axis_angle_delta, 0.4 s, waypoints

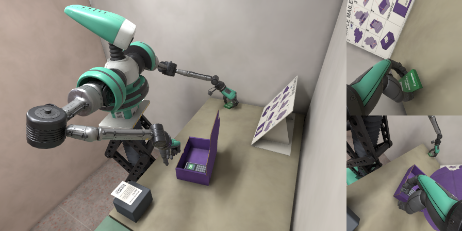R 286 -261 156, 1 -12 -99, 3 99 -12, 26, tips 15 26 124, 23 67 125, 6 68 125, -10 40 66, -22 39 60. L 544 467 18, 17 31 -93, -87 49 1, 50, tips 15 -7 125, 24 -71 125, 6 -73 125, -9 -40 63, -21 -39 57. Base. Camera 525 -842 792, -26 79 -55, 96 25 -10

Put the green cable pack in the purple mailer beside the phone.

right position: 0.0 0.0 0.0; rotation: 0.73 -0.30 0.62 0.5; gripper: 2.7; thumb: 0.0 0.1 0.0; index: 0.0 0.1 0.0; middle: 0.0 0.1 0.0; ring: 0.0 0.0 0.0; little: 0.0 0.0 0.0
left position: 0.1 0.0 5.5; rotation: 0.13 -0.16 0.98 0.9; gripper: 3.3; thumb: 0.0 -1.4 0.0; index: -0.1 1.0 -0.2; middle: 0.0 0.5 -0.1; ring: 0.0 0.0 -0.4; little: 0.0 0.0 -0.3
base: 0.0 0.0 0.0
